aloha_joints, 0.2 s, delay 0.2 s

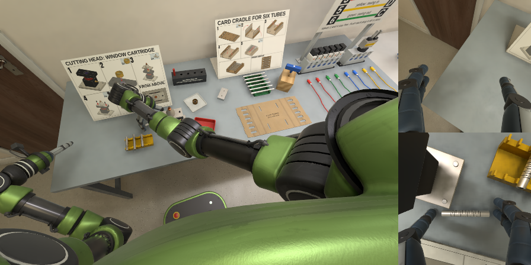R joints -34 44 47 -37 -108 -85, 587 61 17, -18 -4 -98, -33 94 2, 105, tips 0 -62 145, 12 60 147, -12 60 146. L joints 47 3 120 55 -101 72, 493 471 122, 60 21 -77, 35 -94 2, 126, tips 0 75 145, 12 -74 147, -12 -74 147. Torso joints 619. Base. Camera 94 -18 755, 43 -15 -89, -32 -95 0
[0.816, 0.059, 2.091, 0.953, -1.761, 1.249, 1.00, 0.000, 0.075, 0.145, 0.012, -0.074, 0.147, -0.012, -0.074, 0.147, -0.599, 0.772, 0.822, -0.639, -1.893, -1.490, 0.83, 0.000, -0.062, 0.145, 0.012, 0.060, 0.147, -0.012, 0.060, 0.146, 0.619, 0.000, 0.000, 0.000]

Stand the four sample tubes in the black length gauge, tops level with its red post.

[0.816, 0.059, 2.091, 0.952, -1.761, 1.249, 1.00, 0.000, 0.075, 0.145, 0.012, -0.074, 0.147, -0.012, -0.074, 0.147, -0.599, 0.773, 0.819, -0.640, -1.892, -1.490, 0.68, 0.000, -0.054, 0.146, 0.012, 0.054, 0.147, -0.012, 0.053, 0.147, 0.619, 0.000, 0.000, 0.000]
